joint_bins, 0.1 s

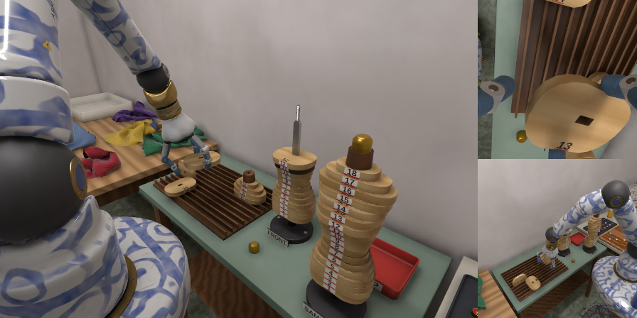R joints -63 31 -23 114 -5 30 65, 429 266 930, 26 -9 -96, 92 -28 28, 85, tips 0 -50 146, 44 25 146, -45 25 146. Torso joints 569. Base. Camera 59 -337 1275, 60 67 -44, 73 -68 -4

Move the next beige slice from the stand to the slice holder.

131 135 133 131 126 115 120 127 128 128 128 128 128 128 128 128 128 128 128 128 128
